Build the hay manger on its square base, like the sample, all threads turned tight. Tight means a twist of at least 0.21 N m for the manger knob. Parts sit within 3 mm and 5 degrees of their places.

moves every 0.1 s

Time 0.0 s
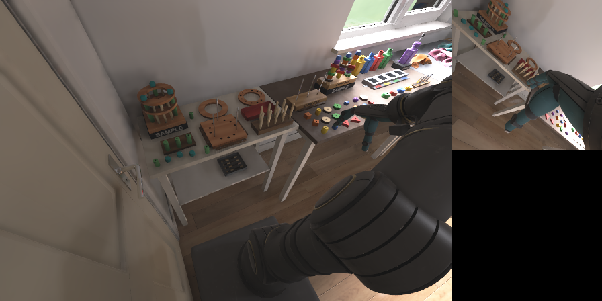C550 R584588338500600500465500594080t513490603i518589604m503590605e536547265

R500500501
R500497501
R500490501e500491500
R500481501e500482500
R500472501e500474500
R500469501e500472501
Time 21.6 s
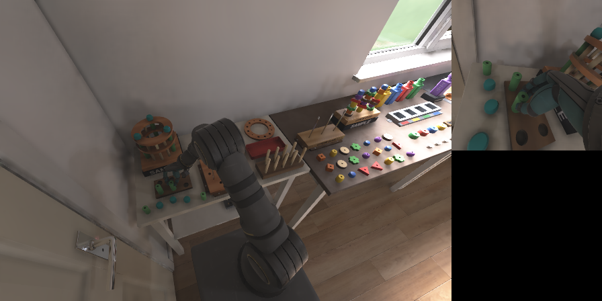C550 R442672349487593464406500533015t512524604i520552606m506551605e497570314

hold
Rt502509498
Ri499494498
hold
R501494501t502510498
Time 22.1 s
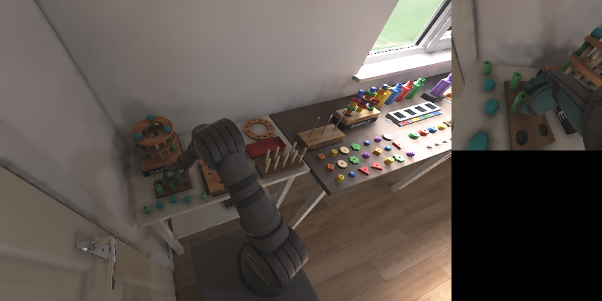C550 R442672349487593464406500533015t513524604i520551606m506551605e497570314

R502485501i499493498
R510473503500498500500
R522462505501495500500
R536455508501492500500t502510497
R546452510501490499500t502511497
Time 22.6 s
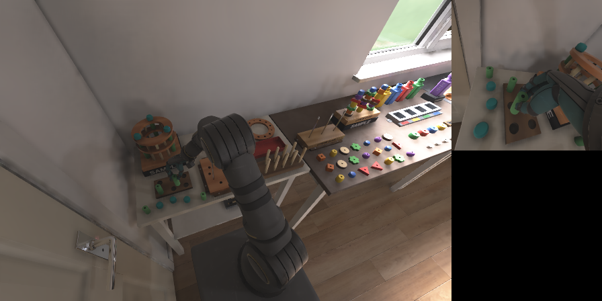C550 R449659351489593465404499528014t513524605i521551606m506551605e501565310

R552451512502488499500i498492498m499496499
R554451512502488499500i498492497
R555450513502488500500
R555450513502488500500m500497499e518489491
R554451513501487499500
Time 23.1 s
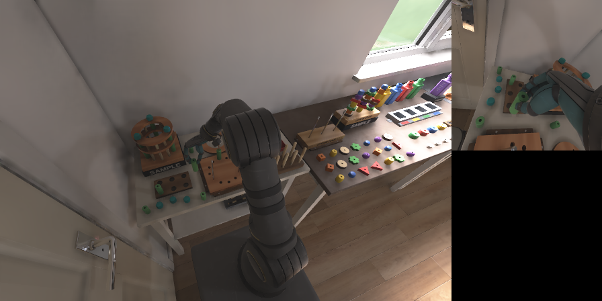C550 R471639356495594467401499512014t513524605i520551605m505550605e510557305

R552454512501488499500
R544464510501490499500
R532481507501493499500
R519494504
R509501502500497500500
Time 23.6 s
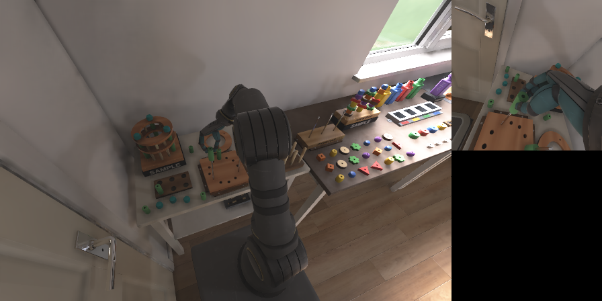C550 R485628359500595468400500500014t513524605i520551605m505550605e515556305

hold
hold
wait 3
R500500501499500500500
R500500501498500500500
R499501502498500501500
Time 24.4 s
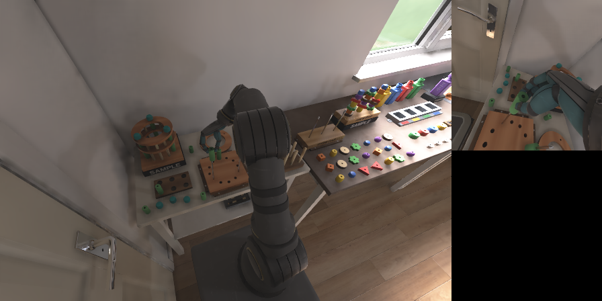C550 R486629360500595467400500499014t513524605i520551605m505550605e515556306

R499501502497500501500
R500502501
R500504501
R500505501
R500506500
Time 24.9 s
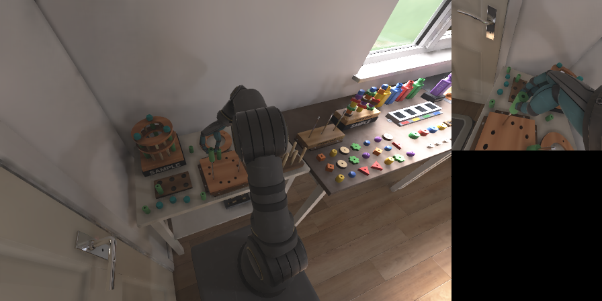C550 R486630360500594465400499499014t513524605i520551605m505550605e514557307

R501506500
R501506500
R501505500
hold
Rt501511497i498491497m500498499
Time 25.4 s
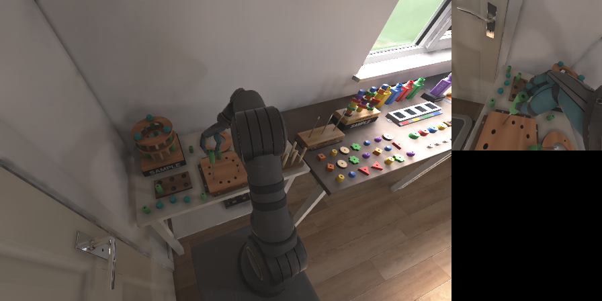C550 R486632360499594465400499499014t513524605i520551605m505550605e514558308

hold
hold
R500509501
R500519501
R500534501
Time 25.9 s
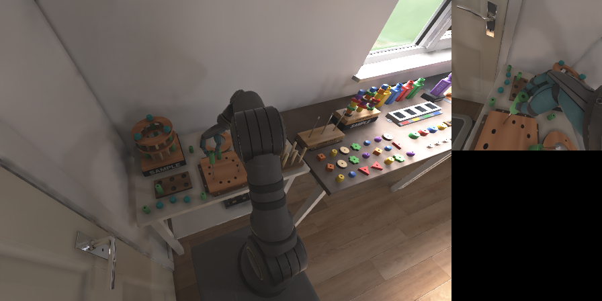C550 R486634360499594465400499499014t513524605i520551605m505551605e514559309

R500545500
R500553500
R500556500
R500554500e492522522
R500548500e493522520
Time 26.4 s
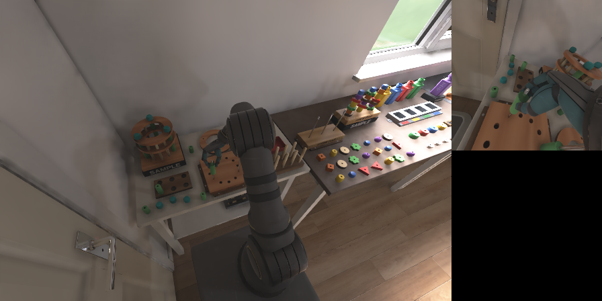C550 R485655360499593464400499499014t513524605i520551605m505551605e512566317

R501538500e494518515
R501526500
R501515500
hold
R500502500
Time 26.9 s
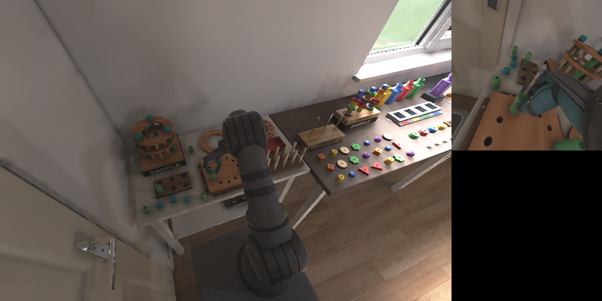C550 R486666360499594465400499499014t513524605i520551605m505551605e510571321

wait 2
Rt501505499i499495499m500499500
Rt500501500i500499500m500500501
Rt500499500i500501500m500501500
Rt500499500i500502500m500502500
Rt500498500i500502500m500503500
Rt500497500i500503500m500503500
Rt500493500i500509500m500509500
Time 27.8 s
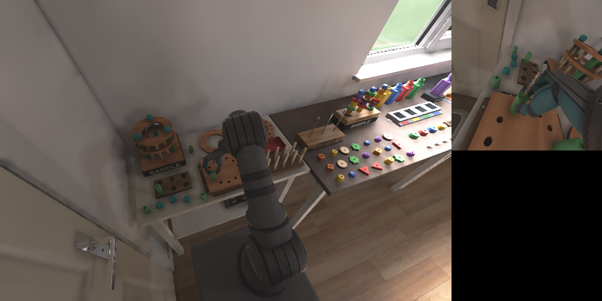C550 R485666360499594465400499499020t512521605i520554606m505554606e510571321

Rt500495500
hold
hold
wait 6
R500494501
R500485500
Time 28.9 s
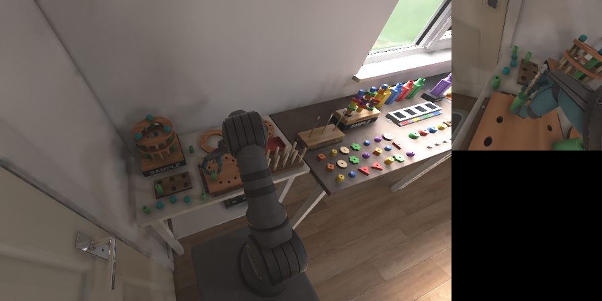C550 R485666360499594465400499499033t512516605i520563606m505562606e510571321

R501469500
R501453500
R498440500
R493433498
R479444494m500501500
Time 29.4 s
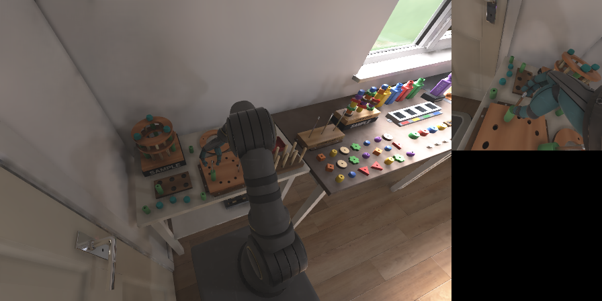C550 R485650360499594465400499499033t512516605i520563606m505562606e512563314

R459467489
R443492485499500500500e483497489
R434510483e477504495
R432518483498501500500e474509499
R431522482
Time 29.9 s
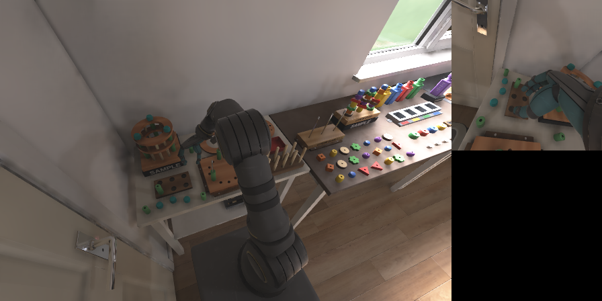C550 R464642354500593464400500499034t512516605i520563606m505563606e506561308

R431523482
R432523482
R437522484
R446521486500500501500
R458523489
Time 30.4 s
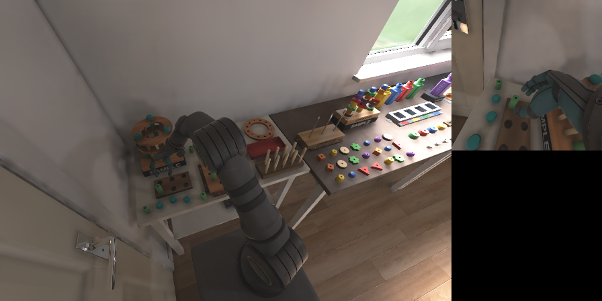C550 R437652347500593463400500500034t512516605i520563606m505563606e496567310

R471526493
R482528496
R491528498
R497522499500500500500
R500513500
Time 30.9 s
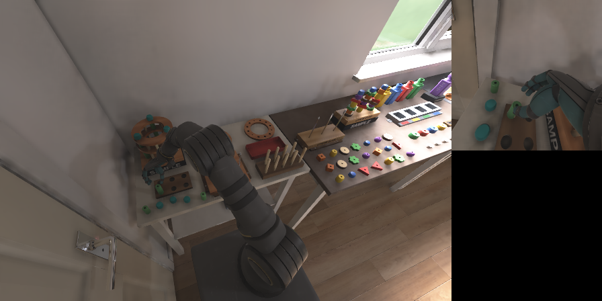C550 R429663345500593463400500500034t512516605i520563606m505563606e491574313

hold
hold
R501500500
hold
R501501500t500502500i500498500m500499500
R501507500t501506499i500496499m500497499
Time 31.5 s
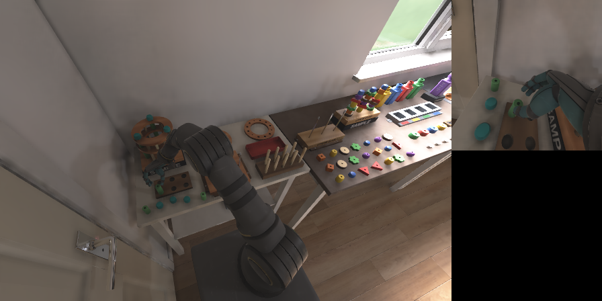C550 R429664345500593463400500500033t512516605i520562606m505563606e491575313

R501515500t500502500i500498500m500498500e495508502
R501520499i500499500
R501521499t500499500
R501515499
hold
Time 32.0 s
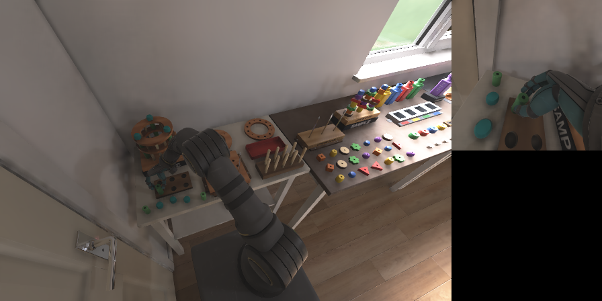C550 R429671344500593463400500500029t513519604i520560606m505561606e489579315

hold
Rt500503500i500496500m500497500
Rt500505500i500494500m500494500
Ri500494500
Rt500504500i500494500m500494500
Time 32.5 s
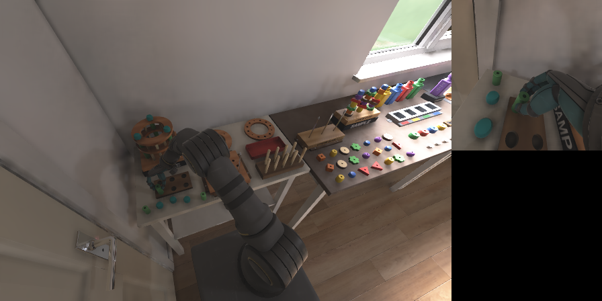C550 R429672344500593463400500500019t513523604i520554606m505555606e489579315

Rt500504500i500494500m500494500
Rt500499500i500493500m500494500
Rt500503499i500498499m500499499
Rt501508498i499498498m500498498
Rt501514497i499497498m500497498
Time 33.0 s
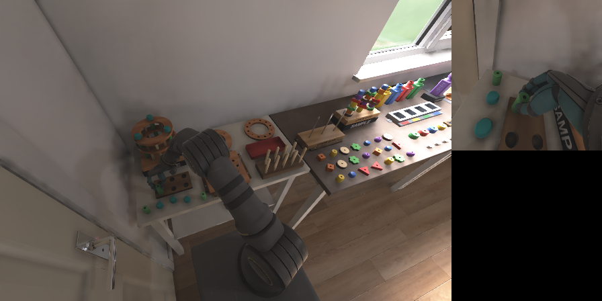C550 R429672344500593463400500500016t513523604i520551605m505552605e489579315

Rt501512497m500496498
Rt501511497i499494499m500494498
Ri499494498
hold
hold
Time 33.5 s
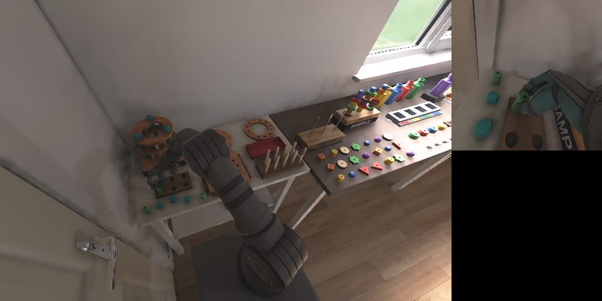C550 R429672344500593463400500500014t513524604i520551605m505552605e489579315

R502491501
R505482503
R515473510
R528468518
R540467525
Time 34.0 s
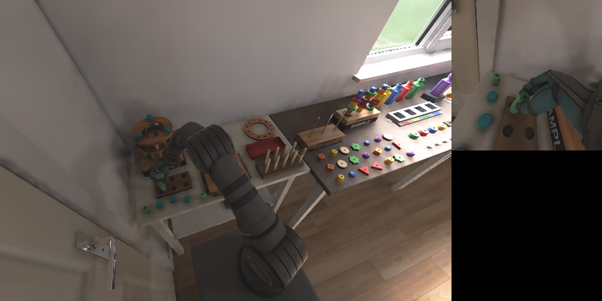C550 R434664348500593463400500500014t513524604i520550605m505552605e492575314

R548468530501500499500
R552469532
R555470532e520489503
R556471530501500500500
R558471527
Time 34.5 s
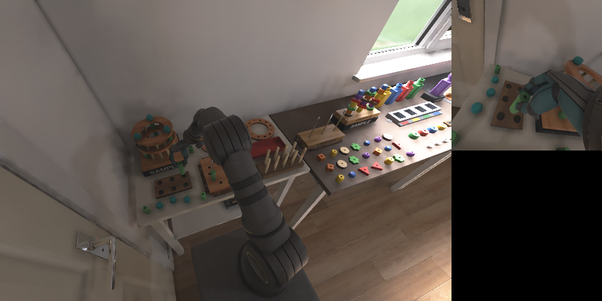C550 R455651360500593464400500500014t513524604i520550605m505552605e500570315

R559471523501500500500
R561472519501500500500
R562472515
R563473512501500500500
R563473508
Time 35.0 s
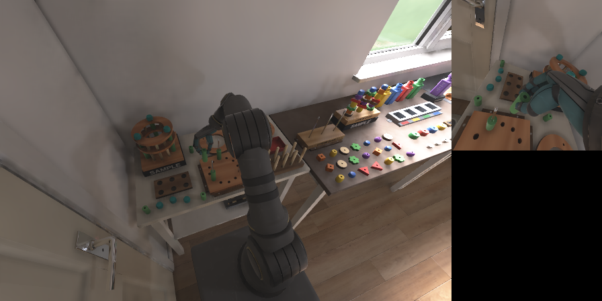C550 R480640368499594466400500500014t513524604i520550605m505552605e510565316

R564473505501499500500
R564474503e519492496
R564474503501499500500e518494497
R560476502501500499500e516496499
R554479502
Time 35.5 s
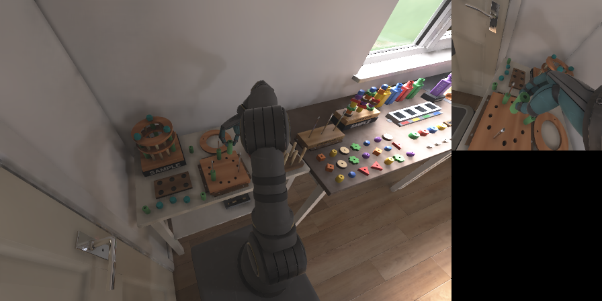C550 R503631369500595468400499500014t513524604i520550605m505552605e519562314

R540490501
R526500501500500500500
R513505501
hold
hold
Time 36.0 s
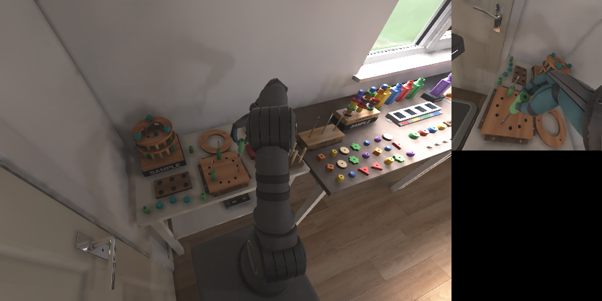C550 R514629370500595468400500500014t513524604i520550605m505552605e522562316

hold
R500500500
hold
hold
R500500500
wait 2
R499501500501500500500
R499502499502500500500
R499504499
R500505499
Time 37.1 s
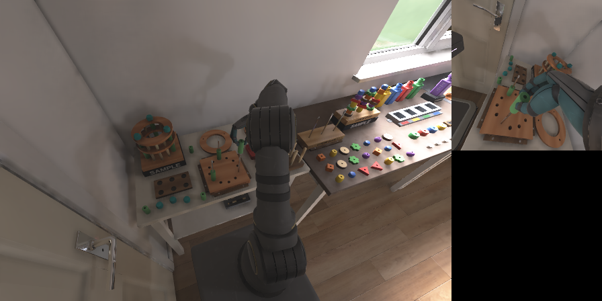C550 R514630369500595470400500500014t513524604i520550605m505552605e522562315

R500505499501500500500t500511497i499496499
R500506500
R500506500
R500506500
R501505500
